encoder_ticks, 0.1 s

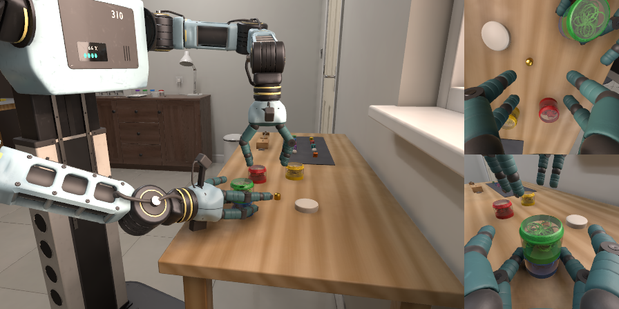R joints 43 40 -88 87 9 23 129, 460 18 818, 30 93 -19, 95 -31 0, 112, tips 19 -66 131, 19 66 131, -19 30 137, -19 -30 137. L joints 87 35 -101 97 -95 77 -91, 474 118 877, 1 0 -100, -90 -44 -1, 61, tips 19 39 131, 19 -39 131, -19 -39 131, -19 39 131. Torso joints 695. Base. Camera 736 -501 1077, -48 84 -27, 87 49 -2
2542,2506,1047,3043,2146,2306,3511,112,19,-66,131,19,66,131,-19,30,137,-19,-30,137,3035,2446,902,3155,969,2929,1014,61,19,39,131,19,-39,131,-19,-39,131,-19,39,131,695,0,0,2048

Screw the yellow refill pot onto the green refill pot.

2542,2506,1047,3042,2146,2306,3511,112,19,-66,131,19,66,131,-19,17,135,-19,-15,135,3027,2577,900,3170,963,2919,1252,62,19,40,131,19,-40,131,-19,-39,131,-19,39,131,695,0,0,2048
